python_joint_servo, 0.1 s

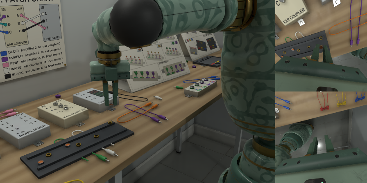R joints 125 100 -104 134 138 -124 63, 308 -414 193, 1 1 -100, 26 -97 -1, 25. L joints 100 106 -104 131 110 -97 32, 287 454 94, -1 1 -100, -40 -92 -1, 14. Torso joints 285. Base. Camera -367 832 405, 76 -55 -35, -59 -81 0
right.servo_j([2.176, 1.751, -1.817, 2.340, 2.410, -2.170, 1.103])
right.gripper.move(0.025)
left.servo_j([1.751, 1.844, -1.815, 2.287, 1.925, -1.699, 0.566])
left.gripper.move(0.014)
torso.move(0.285)
base.move(0.000, 0.000, 0.000)

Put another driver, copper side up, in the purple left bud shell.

right.servo_j([2.176, 1.752, -1.817, 2.339, 2.410, -2.169, 1.102])
left.servo_j([1.704, 1.700, -1.787, 2.364, 1.909, -1.681, 0.822])
left.gripper.move(0.012)
